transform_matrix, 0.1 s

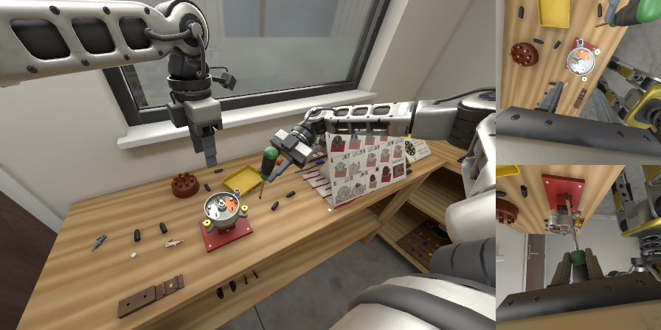R 400 -239 209, -14 85 -51, -95 -26 -18, 26. L 428 -89 303, 0 0 -100, -99 -15 0, 56. Base. Head -27 38. Camera 117 -39 506, 71 -35 -61, -45 -89 0
right matrix: 0.284 -0.948 -0.143 0.400 -0.455 -0.264 0.850 -0.239 -0.844 -0.177 -0.507 0.209; gripper: 0.026
left matrix: 0.153 -0.988 -0.002 0.428 -0.988 -0.153 0.000 -0.089 0.000 0.002 -1.000 0.303; gripper: 0.056
base: 0.000 0.000 0.000
head: -0.465 0.662

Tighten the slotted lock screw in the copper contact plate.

right matrix: 0.121 -0.982 -0.143 0.403 -0.461 -0.183 0.868 -0.230 -0.879 -0.039 -0.475 0.220; gripper: 0.016
